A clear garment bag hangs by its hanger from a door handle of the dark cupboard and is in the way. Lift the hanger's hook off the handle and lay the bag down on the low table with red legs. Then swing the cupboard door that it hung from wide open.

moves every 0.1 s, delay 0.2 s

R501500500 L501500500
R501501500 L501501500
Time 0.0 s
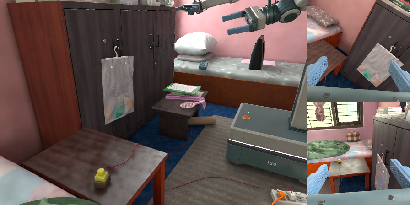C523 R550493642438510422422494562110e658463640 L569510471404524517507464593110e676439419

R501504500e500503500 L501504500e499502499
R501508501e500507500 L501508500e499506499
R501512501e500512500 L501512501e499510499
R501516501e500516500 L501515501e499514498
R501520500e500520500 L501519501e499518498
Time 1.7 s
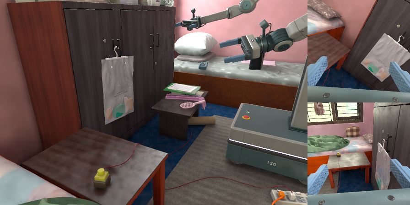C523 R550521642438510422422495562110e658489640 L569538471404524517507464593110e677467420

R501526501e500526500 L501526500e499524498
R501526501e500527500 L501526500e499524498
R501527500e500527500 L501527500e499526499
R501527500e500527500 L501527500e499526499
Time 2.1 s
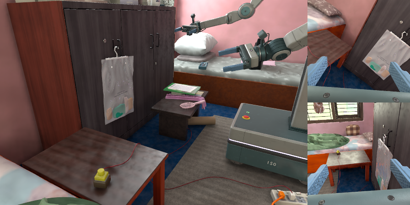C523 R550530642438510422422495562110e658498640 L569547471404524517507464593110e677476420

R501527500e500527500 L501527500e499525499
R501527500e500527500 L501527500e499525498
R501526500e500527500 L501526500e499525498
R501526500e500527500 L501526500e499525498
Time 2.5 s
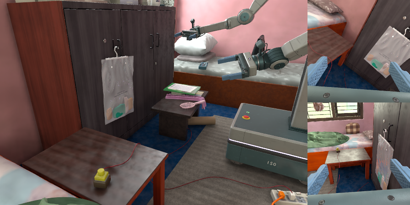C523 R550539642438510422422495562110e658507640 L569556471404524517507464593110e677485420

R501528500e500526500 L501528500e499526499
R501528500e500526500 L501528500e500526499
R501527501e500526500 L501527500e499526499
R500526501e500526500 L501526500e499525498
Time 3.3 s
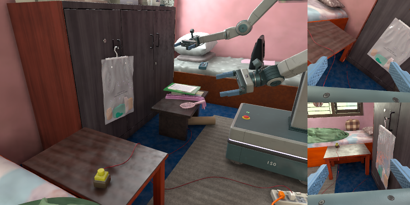C523 R550557642438510422422495562110e658525640 L570574471404524517507464593110e677502420

R501526500e500526500 L501526501e499525498
R501527500e500526500 L501527500e499525499
R500526500e500526500 L501526500e499524499
R500527500e500526500 L501526500e499525499
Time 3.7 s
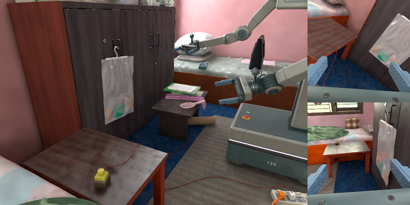C523 R550565642438510422422495562110e658534640 L569582471404524517507464593110e677511420

R500526500e500527500 L501526500e499524498
R501526501e500527500 L501527500e499525498
R501526501e501527500 L501527500e499525498
R501527501e500527500 L500527500e499525499
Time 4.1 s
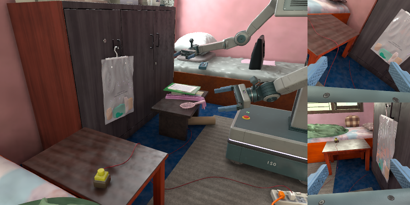C523 R550574642438510422422495562110e658542640 L569591471404524517507464593110e677520420

R501527500e500527500 L500527500e499525499
R501527500e500526500 L500527500e499525499
R501527500e500526500 L501526500e499524499
R500525500e500526500 L501524500e499523497
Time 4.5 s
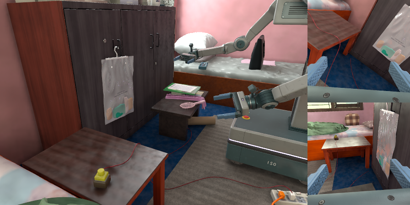C523 R550584642438510422422495562110e658551640 L569601471404524517507464593110e677529420

R500522500e502528499 L501521500e498521495
R500517500e502525499 L501518500e497517494
R501513500e502519499 L501514500e498513496
R501509500e501511500 L501509500e499508498
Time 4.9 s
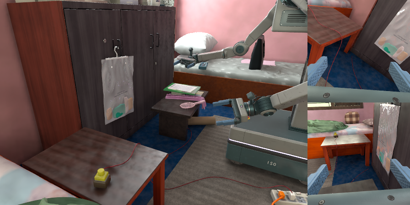C523 R550590642438510422422495562110e658560640 L569607471404524517507464593110e676536419

Re500505500
hold
hold
hold
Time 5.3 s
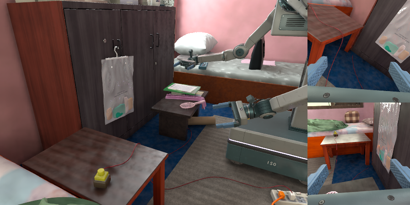C523 R550592642438510422422495562110e658563640 L570609471404524517507464593110e676538419

L493501507501498501500
L484501514503495503490
L471498524506491504500
L461496532507488506480
L454492537509486506500
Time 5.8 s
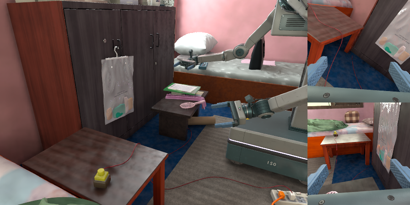C523 R550592642438510422422495562110e658563640 L565609474403521513504462592110e677545424

L451490540509485506483
L451488540510486505500
L451486540510486505491
L451484540511487504500
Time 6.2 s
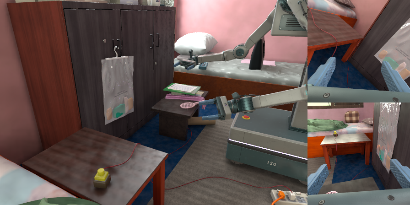C523 R550592642438510422422495562110e658563640 L551607486401515500493453588080e673563443

L451483541511487503493
L452483541511488502500
L453482542510488500500
L454482543510489499500
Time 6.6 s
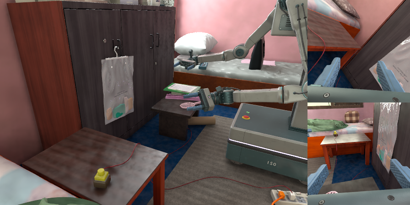C523 R550592642438510422422495562110e659563639 L535601499402511486482442580064e662576464

L455481544510490498500
L456481545510491497500
L457480545510492496500
L458480547510494495500
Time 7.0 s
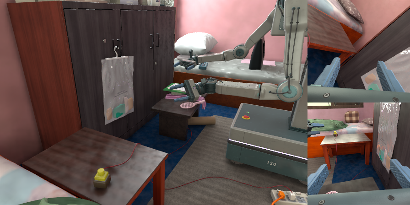C523 R550593642438510422422495562110e659563639 L519595514404514475472434570064e648583485

L460479548510495494500
L461479549510496493500
L463478550509497492500
L464477551509498492500
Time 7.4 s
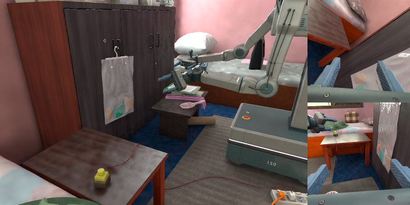C523 R550593642438510422422495562110e659563639 L504587532408525470462428558064e633582504

L465477552509499491500
L467476553508501490500
L468476554508502490500
L470475554507503489500
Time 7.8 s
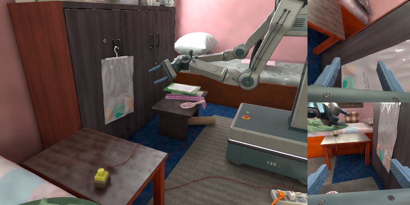C523 R550593642438510422422495562110e659563639 L493581547411535470454427551064e618576521

L471474555507503489500
L472473555506504488500
L473473556506505487500
L474473556505506486500
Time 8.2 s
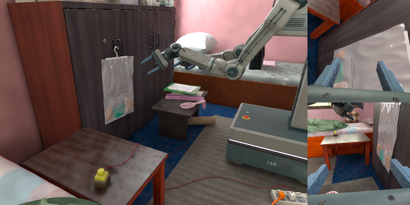C523 R550593642438510422422495562110e659563639 L483572565416548476446430547064e604565535

L475473556505507485500
L476475554505508483500
L477477551505508481500
L480484541505508480500
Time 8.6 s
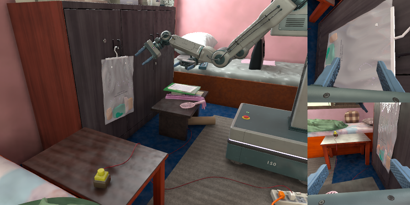C523 R550593642438510422422495562110e659563639 L474564584424563484438437547064e589548547

L484490530505506481500
L490496517504504484500
L494499509503502489500
L498501503502501493500
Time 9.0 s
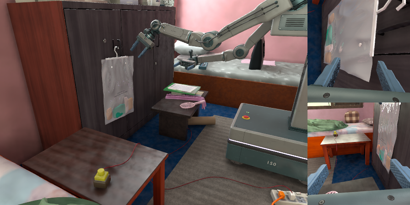C523 R550593643438510422422495562110e659563639 L467559598438578493430449549064e575527553

hold
hold
hold
hold
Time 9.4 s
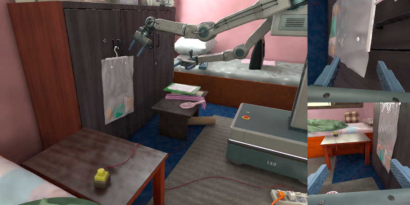C523 R550593642438510422422495562110e659563639 L466559600445583495426454549064e573521553

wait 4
L502499499
hold
Re500505500 Le499503500
Re501510500 L501500499e498506500
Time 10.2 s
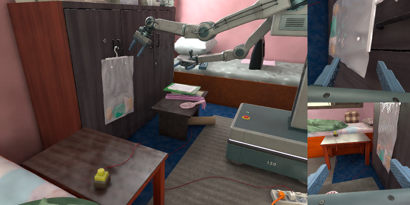C523 R550593642438510422422495562110e659563639 L466559600445583495426454549064e573522553

R501500500e502515500 Le498508501
Re503517500 Le497508502
Re503519499 Le497509502
Re503522499 Le496511501
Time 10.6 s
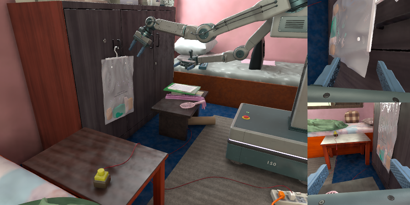C523 R550593643438510422422495562110e660568639 L467559600445583495426454549064e573525553

Re502524499 Le496513502
Re502526500 Le496514502
Re501527500 Le496514502
Re501527500 Le496514502
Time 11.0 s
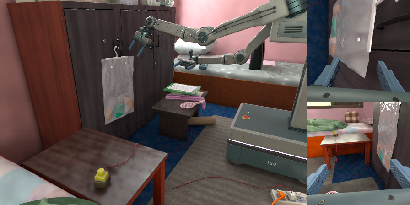C523 R550593643438510422422495562110e661576638 L467559599445583495426454549064e572530554

Re500527501 Le496513502
Re499526501 Le495513502
Re499526501 Le495512502
Re498525502 Le495512502
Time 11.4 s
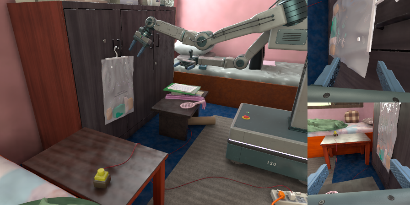C523 R550593643438511422422495562110e662585638 L467558599445583495426454549064e571536554

Re498525502 Le495511502
Re497524502 Le495510503
Re497524503 Le495510502
Re496522503 Le496508501
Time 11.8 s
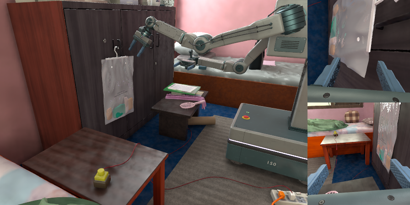C523 R550593643438510422422495562110e662594639 L467558599445583495426454549064e570541555

Re496519503 Le497507501
Re497515502 Le496505501
R500501500
Re497509502 L501501499e498503501
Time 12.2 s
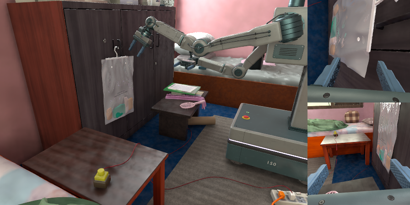C523 R550592643438510422422495562110e661601639 L467558600445583495426454549064e568544556

hold
hold
hold
hold
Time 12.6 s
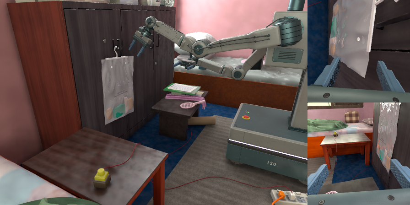C523 R550593643438510422422495562110e661604640 L467559599445583495426454549064e568545556

hold
hold
L496508499
L491515498
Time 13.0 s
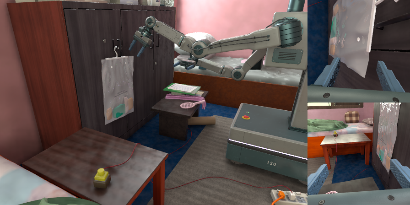C523 R550592643438510422422495562110e661604640 L467558599445583495426454549064e568545556

L486524497
L484528496
L486528496
L489525496
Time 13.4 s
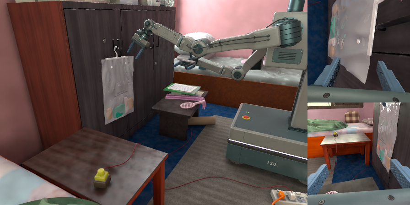C523 R550593643438510422422495562110e661604640 L462566599445583495426454549064e567543555

L492521496
L494517496
L496511497
hold
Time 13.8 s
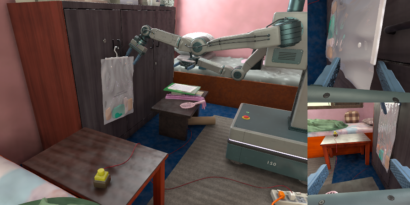C523 R550593643438510422422495562110e661604640 L459572598445583495426454549064e565541553

L500502499
L501501499501501500494
hold
hold
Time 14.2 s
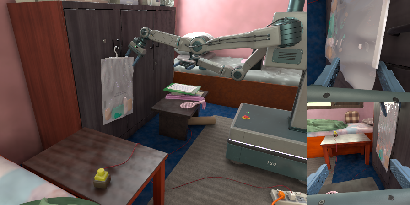C523 R550593643438510422422495562110e661604640 L458574598445583496426454549064e565540553

hold
hold
L502500500500500500494
hold
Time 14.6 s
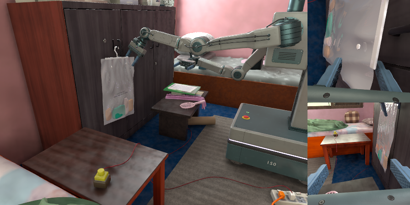C523 R550593643438510422422495562110e661604640 L458574598445583496426454549052e565541553

L502500500500500500494
hold
L501501499500500500494
hold
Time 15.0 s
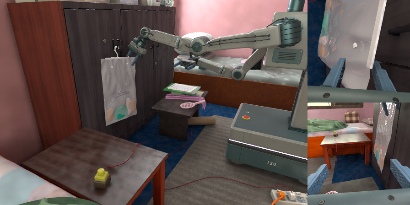C523 R550593643438510422422495562110e661604640 L458574598445584496426454550046e565541553

L501501499500500501494
hold
L502501499500499501494
hold
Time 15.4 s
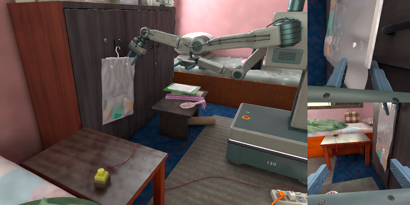C523 R550593643438510422422495562110e661604640 L458574598445584496426454550039e565540553

L501500500501500501494
hold
L500500500502500501504
hold
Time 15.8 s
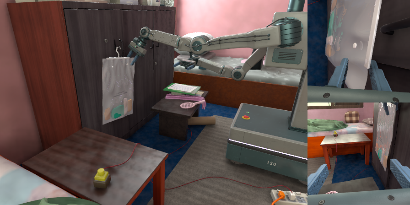C523 R550593643438510422422495562110e661604640 L458574598446584495426455550036e565540553

L500500500501499502504
hold
L500500500501499502504
hold
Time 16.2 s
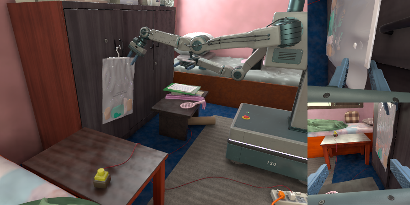C523 R550593643438510422422495562110e661604640 L458574598446584495426455550034e565539553

L500500500501500502504
hold
hold
L500492497501500501504
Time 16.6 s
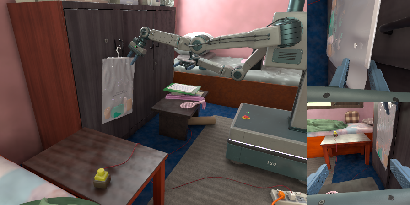C523 R550593643438510422422495562110e661604640 L458574598446584495426455550032e565539553

L502485493500500500500
L509480487499500497500
L517480481496500494504
L527489477493500489504
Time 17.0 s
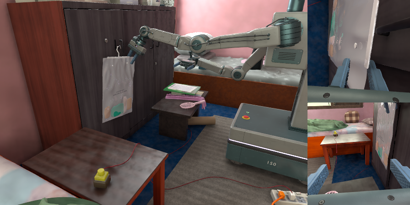C523 R550593643438510422422495562110e661604640 L459570596447585495425457551026e565539553

L532493473491499487504
L537493466493498489504
L539492463495499492504
L529495471497500495504
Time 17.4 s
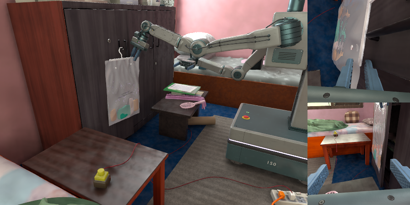C523 R550593643438510422422495562110e661604640 L468566588458590488421470554022e565546551

L516497483498500498504
hold
L502499497500498501500
L501499499501498501504
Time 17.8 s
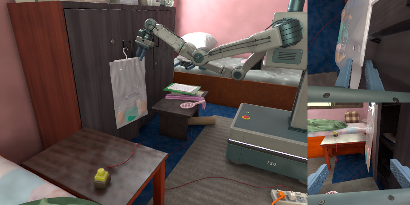C523 R550593643438510422422495562110e661604640 L475565581462591485420476556021e567555548

hold
hold
L501500499500500500500
L501500499500500500504
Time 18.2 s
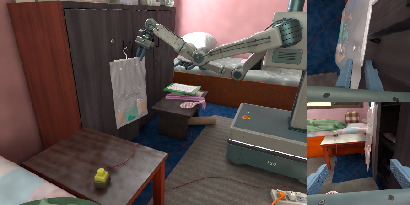C523 R550593643438510422422495562110e661604640 L475565580462591485420476555020e567555549

hold
hold
hold
L502502498499501500510
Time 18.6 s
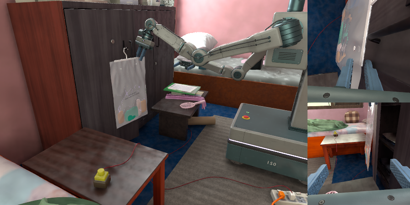C523 R550593643438510422422495562110e661604640 L475565580462591484421477556019e567555548

L503504497497503499511
L504506496495504498500
L505508496495505498517
L505508495494505498500
L505508495494506497500
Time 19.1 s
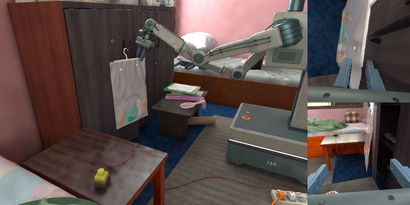C523 R550593643438510422422495562110e661604640 L476566579463591482422480560036e567556549

L505507494493507497500
L505506494491509497504
L505506494490509496500
L505506494490510496500
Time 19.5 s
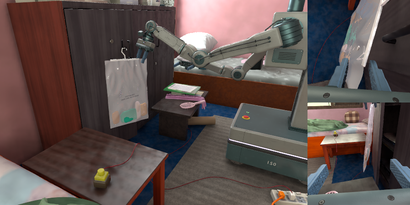C523 R550593643438510422422495562110e661604640 L477569578464591478427487567040e568558549

L504506494490510496500
L504507494491510496500
L504506495491508496500
L503505496493506497503
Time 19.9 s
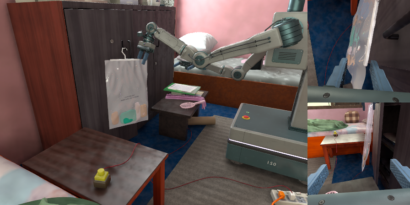C523 R550593643438510422422495562110e661604640 L478570576465589472434498576040e569559549

L502503497495504498500
hold
hold
hold
